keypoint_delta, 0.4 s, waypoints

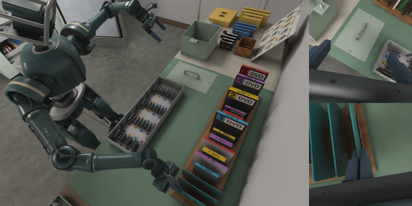R 45 829 172, 53 77 -36, -56 0 -83, 3. L 0 599 960, 68 71 -17, -24 0 -97, 110. Base. Camera 892, -6 79 61, 100 7 0

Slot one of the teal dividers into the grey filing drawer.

R454426538497501497502501504 B500500500
